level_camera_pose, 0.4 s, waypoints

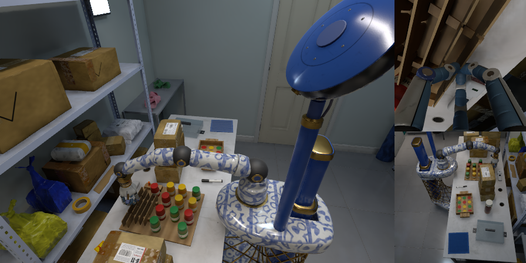R -395 977 765, 0 100 0, -97 0 24, 0, tips 0 -8 145, 5 4 145, -5 4 144. Base. Camera 1041, -2 56 83, 100 3 0
R401744441500600500403500524000t500500500i500500500m500500500 B500500500

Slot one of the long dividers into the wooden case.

R405730442500600500403500524049t500534473i463477456m536477458
